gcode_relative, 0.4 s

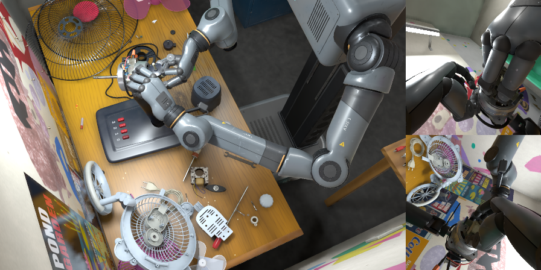R 576 9 408, 94 -20 -28, 21 98 -1, 29, tips 15 24 123, 26 70 125, 6 70 126, -14 43 57. L 641 32 440, 56 -71 -43, -13 43 -89, 4, tips 17 -32 108, 25 -60 109, 6 -44 75, -13 -40 67. Base. Camera 675 587 1384, -16 -35 -93, -94 33 4

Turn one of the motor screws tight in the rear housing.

T1 G91 G1 X0.0 Y0.0 Z0.0 A0.0 B0.0 C0.0 S14.4
T2 G91 G1 X2.6 Y-2.8 Z-0.3 A-0.9 B-0.7 C1.0 S3.6
